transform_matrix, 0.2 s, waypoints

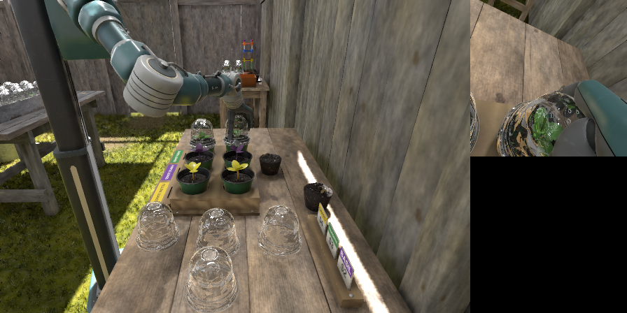R 477 -129 133, -1 2 -100, 71 71 0, 93, tips 15 -8 124, 21 101 125, 4 100 125, -12 94 122, -28 95 107. Base. Camera 153 -1007 470, 31 85 -43, 94 -34 -1
matrix: -0.706 0.708 -0.011 0.477 0.708 0.706 0.016 -0.129 0.019 0.004 -1.000 0.133; gripper: 0.093; thumb: 0.015 -0.008 0.124; index: 0.021 0.101 0.125; middle: 0.004 0.100 0.125; ring: -0.012 0.094 0.122; little: -0.028 0.095 0.107
base: 0.000 0.000 0.000

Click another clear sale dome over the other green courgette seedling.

matrix: -0.706 0.708 -0.011 0.477 0.708 0.706 0.017 -0.128 0.020 0.004 -1.000 0.123; gripper: 0.091; thumb: 0.015 -0.007 0.124; index: 0.021 0.099 0.126
